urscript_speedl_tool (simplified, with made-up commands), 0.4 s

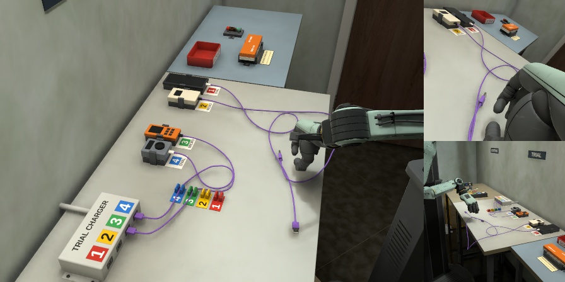R 223 714 823, -17 98 8, 1 -8 100, 7, tips 22 38 129, 24 75 131, 8 52 90, -13 49 80. Base. Camera 1620, 0 62 78, 100 -1 0

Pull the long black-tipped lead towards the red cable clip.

speedl(in_tool([-0.045, -0.080, 0.033, 0.03, 0.02, -0.05]), a=5)
rq_move(240)
set_thumb([0.000, 0.000, 0.000])
set_index([0.000, 0.000, 0.000])
set_middle([0.000, 0.000, 0.000])
set_ring([0.000, 0.000, 0.000])
set_base([0.000, 0.000, 0.000])
